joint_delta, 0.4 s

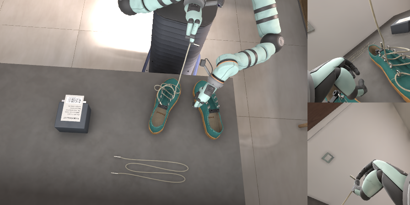R joints 87 12 -35 96 35 -114 97, 576 69 445, 71 14 -69, 71 -7 70, 0, tips 15 32 90, 16 43 92, 6 38 54. L joints 45 44 -33 100 61 -75 70, 580 155 95, 7 -30 -95, -99 6 -9, 7, tips 14 -26 91, 15 -53 92, 6 -36 62. Torso joints 252. Base. Camera 1020 50 1014, -39 -5 -92, -28 96 6

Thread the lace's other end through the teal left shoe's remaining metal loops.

R561519506466552493506501t501504498i501496498m500500500 L501500500500501499500501t500500500i500500500m500500500 B500500500
